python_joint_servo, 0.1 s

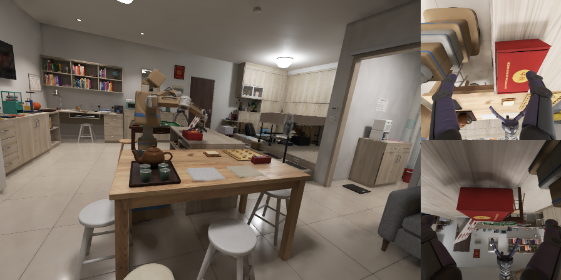R joints 99 42 -120 81 -24 44 -31, 469 -170 105, -1 77 -64, -100 -2 0, 126, tips 0 -101 126, 0 102 129. L joints 126 30 -113 115 -55 24 0, 371 136 183, 3 -29 -96, 100 2 3, 126, tips 0 74 146, 0 -74 147. Torso joints 457. Base. Camera -57 -1875 386, 37 91 -19, 93 -36 9
right.servo_j([1.732, 0.732, -2.096, 1.414, -0.419, 0.763, -0.545])
right.gripper.move(0.126)
right.move_thumb(0.000, -0.101, 0.126)
right.move_index(0.000, 0.102, 0.129)
left.servo_j([2.197, 0.527, -1.966, 1.999, -0.965, 0.411, 0.006])
left.gripper.move(0.126)
left.move_thumb(0.000, 0.074, 0.146)
left.move_index(0.000, -0.074, 0.147)
torso.move(0.457)
base.move(0.000, 0.000, 0.000)

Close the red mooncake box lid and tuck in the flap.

right.servo_j([1.753, 0.742, -2.106, 1.419, -0.428, 0.784, -0.545])
right.move_index(0.000, 0.103, 0.128)
left.servo_j([2.196, 0.526, -1.967, 1.997, -0.965, 0.411, 0.004])
